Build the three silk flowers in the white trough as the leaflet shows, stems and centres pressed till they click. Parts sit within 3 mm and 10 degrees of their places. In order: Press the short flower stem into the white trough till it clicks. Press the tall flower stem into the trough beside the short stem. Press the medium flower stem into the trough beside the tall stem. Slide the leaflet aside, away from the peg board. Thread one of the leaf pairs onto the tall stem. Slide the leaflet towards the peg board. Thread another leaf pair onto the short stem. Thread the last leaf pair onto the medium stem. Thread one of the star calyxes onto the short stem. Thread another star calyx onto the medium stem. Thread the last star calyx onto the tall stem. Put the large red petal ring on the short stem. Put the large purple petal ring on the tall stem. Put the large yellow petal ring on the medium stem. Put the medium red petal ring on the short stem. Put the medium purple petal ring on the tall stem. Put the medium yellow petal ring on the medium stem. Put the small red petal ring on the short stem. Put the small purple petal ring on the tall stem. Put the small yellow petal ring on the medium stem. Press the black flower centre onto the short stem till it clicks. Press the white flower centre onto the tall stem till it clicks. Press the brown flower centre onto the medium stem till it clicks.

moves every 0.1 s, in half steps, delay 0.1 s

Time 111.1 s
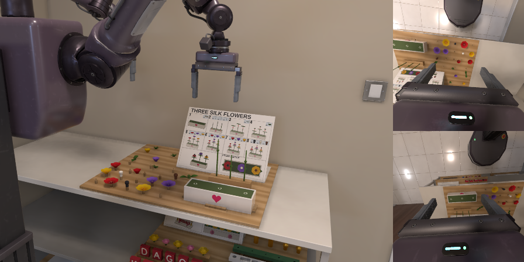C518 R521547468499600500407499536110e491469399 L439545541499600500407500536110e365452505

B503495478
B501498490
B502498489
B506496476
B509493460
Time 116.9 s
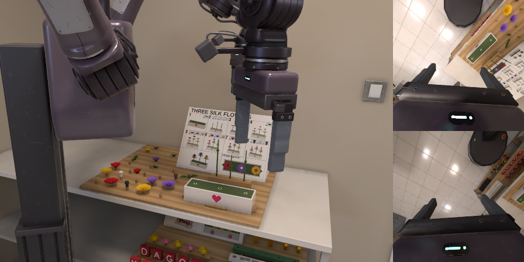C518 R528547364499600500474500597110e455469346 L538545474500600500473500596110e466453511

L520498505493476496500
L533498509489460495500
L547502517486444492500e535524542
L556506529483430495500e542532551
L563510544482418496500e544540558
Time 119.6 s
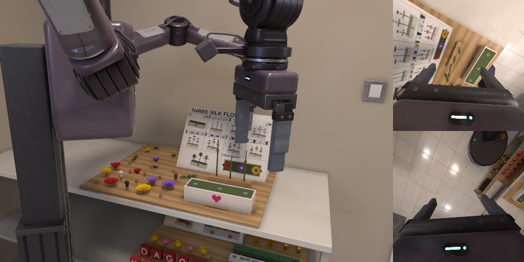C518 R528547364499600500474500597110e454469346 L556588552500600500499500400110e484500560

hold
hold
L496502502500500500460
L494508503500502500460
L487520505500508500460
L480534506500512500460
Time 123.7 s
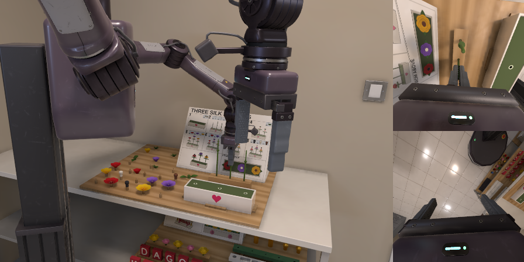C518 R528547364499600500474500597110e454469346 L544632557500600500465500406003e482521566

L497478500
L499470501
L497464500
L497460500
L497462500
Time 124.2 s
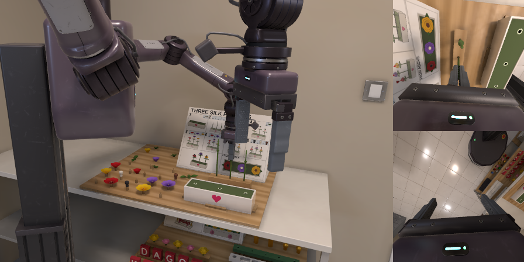C518 R528547364499600500474500597110e454469346 L544624557500600500465500406003e480517568

L496476499
L493490496
L481494488
L470490479
L455486468
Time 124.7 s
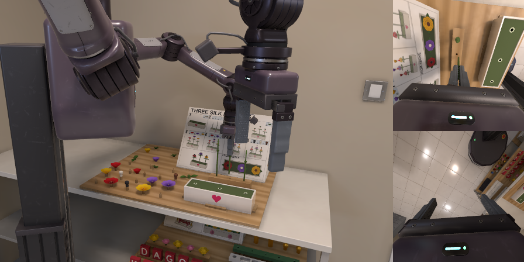C518 R528547364499600500474500597110e455469346 L539620553500600500465500406003e477515570

L442480456
L428476445e466484521
L419474439e464482521
L417476437
L421478441
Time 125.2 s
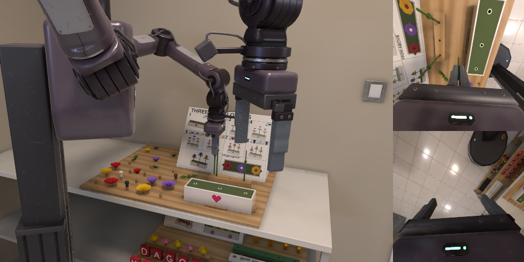C518 R528547364500600500474500597110e454469346 L519613537500600501465501406003e467511576

L432484449
L444490457
L460496470
L474500481
L484504490
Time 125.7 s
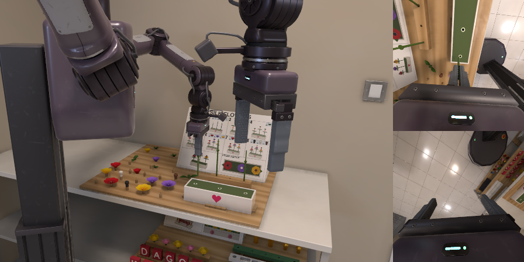C518 R528547364499600500474500597110e455469346 L508612528500600500465500406003e463511578

L490504496
hold
hold
hold
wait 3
L499514501
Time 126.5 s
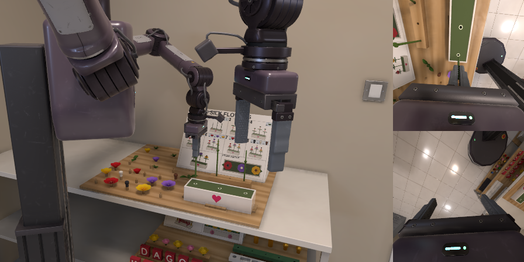C518 R528547364500600500474500597110e455469346 L507612528500600500465500406003e463512578

L499530501
L499532501
L499526501e510508496
L497524500e510504496
L497524500
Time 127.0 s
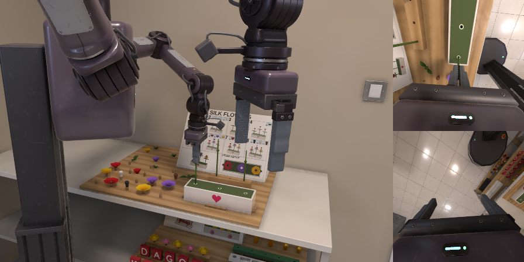C518 R528547364499600500474500597110e455469346 L507621528500600500465500406003e466514577

L497528500
L499530501
L499524501
L497518500
L497514500
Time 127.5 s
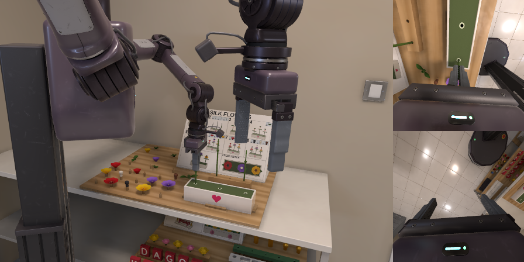C518 R528547364500600500474500597110e455469346 L507627528500600500465500406003e468518576

L497512500
L499508501
L499504501
L499500501
L497496500
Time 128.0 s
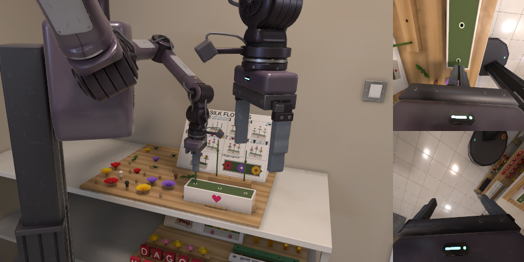C518 R528547364499600500474500597110e455469346 L507627528500600500465500406003e468518576

L497494500
hold
hold
L497496500
L497498500500500500521
hold
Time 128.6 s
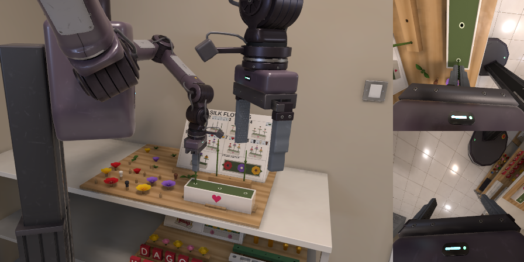C518 R528547364500600500474500597110e454469346 L507627528500600500465500406003e467518576

L499500501
hold
hold
hold
L497498500
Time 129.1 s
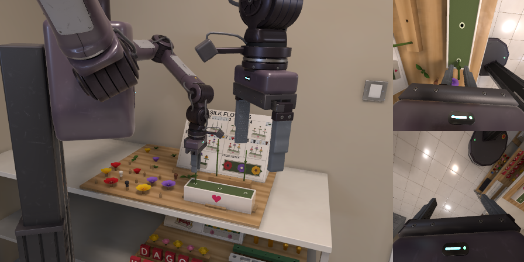C518 R528547364499600500474500597110e455469346 L507627528500600500465500406024e467518576

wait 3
L497496500
L497492500
L499482501
L499470501
L502454504
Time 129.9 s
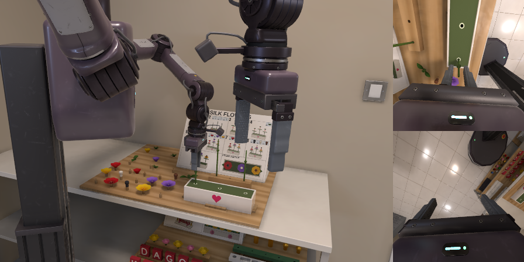C518 R528547364499600500474500597110e455469346 L507623528500600500465500406024e466516577

L504442510500500500504
L510432521
L519428532e477462506
L529434547
L538446561
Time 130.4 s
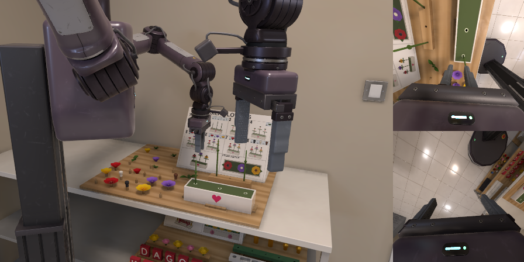C518 R528547364500600500474500597110e455469346 L512605536500600500465500406028e460508579

L547462573
L551478577
L548494574
L544502567
L534506554501500499500
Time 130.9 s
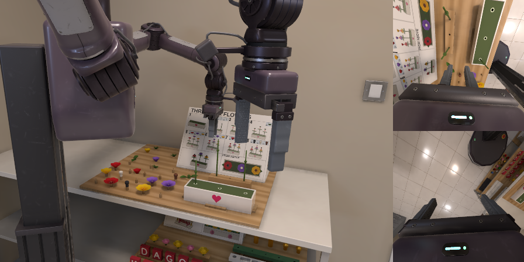C518 R528547364500600500474500597110e455469346 L526600556499600500465499406028e460507578

L523506539
L513504524
L507502513
L502500504
hold
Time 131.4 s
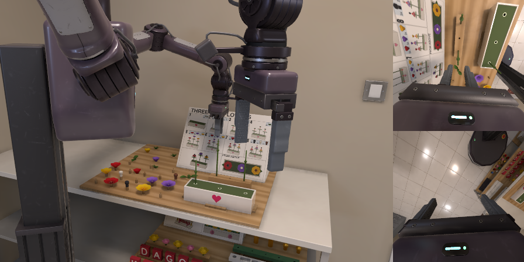C518 R528547364500600500474500597110e454469346 L530601562500600500465500406028e462507578

L497498500
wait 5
L497514500500500500494
L499530501
L499538501
L497538500e511508497
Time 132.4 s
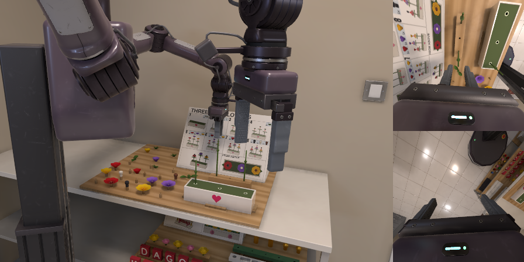C518 R528547364500600500474500597110e454469346 L530606562500600500465500406022e464509577

L497540500
L499538499
L497534500
L497524500
L497512500
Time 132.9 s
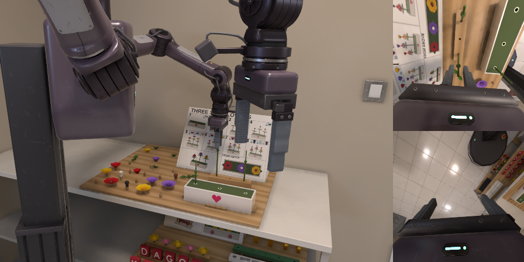C518 R528547364499600500474500597110e455469346 L530616562500600500465500406022e466513577

hold
hold
L499498499499500499478
hold
L497500500500500500500
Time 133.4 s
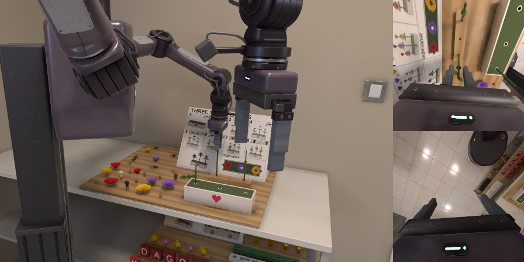C518 R528547364500600500474500597110e455469346 L530617562500600500465500406022e466513577

hold
hold
hold
hold
hold
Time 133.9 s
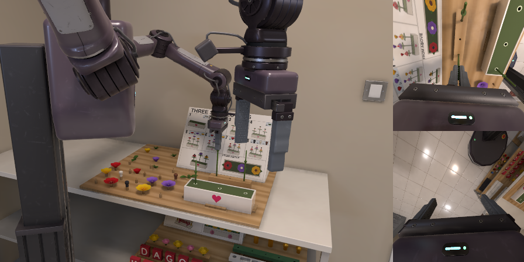C518 R528547364499600500474500597110e455469346 L530618562500600500465500406003e466513577

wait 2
L497488500
L497478500
L499470499
L499464499
L499460501
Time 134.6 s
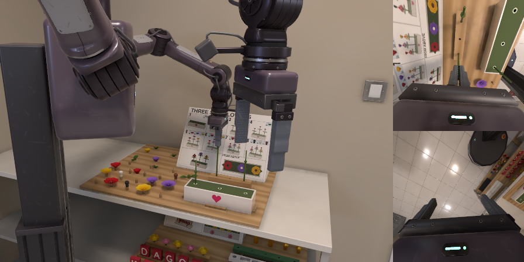C518 R528547364499600500474500597110e455469346 L530611562500600500465500406003e464511577

L497462500
L497476497
L498490493
L498492482
L498490468
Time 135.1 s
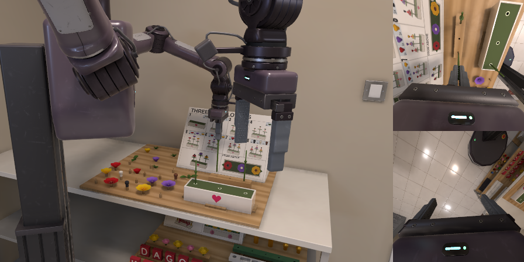C518 R528547364499600500474500597110e455469346 L530606560500600500465500406003e463509577

L498484451
L499478435
L498472421e529482481
L497470408
L497470405
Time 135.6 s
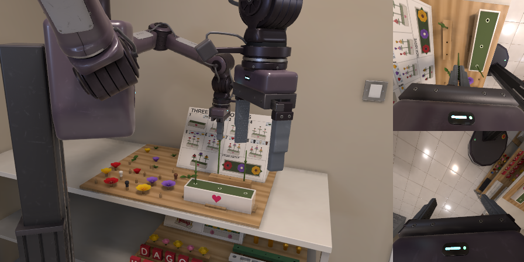C518 R528547364500600500474500597110e455469346 L530599538500600500465500406003e469505574

L498474410e540480469
L498480424e537470467
L497488439e530478471
L496494458
L497498472
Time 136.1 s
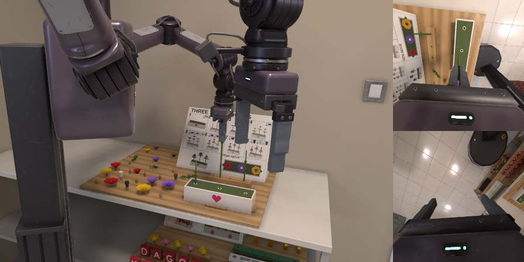C518 R528547364499600500474500597110e455469346 L530595521500600500465500406003e477500567

L497502486
L497504497
hold
hold
hold
